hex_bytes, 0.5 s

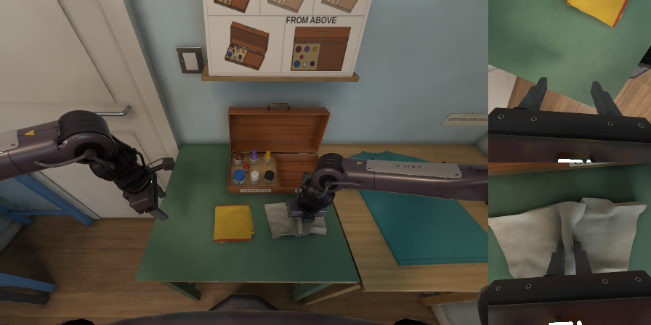R 194 617 291, 0 99 14, 100 0 1, 13. L -242 488 266, 13 99 5, 34 0 -94, 68. Base. Head 0 48. Camera 1432, 0 74 67, 100 0 0

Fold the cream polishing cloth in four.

8267FC8058028117F2F5F800800800800800800625800800800800800
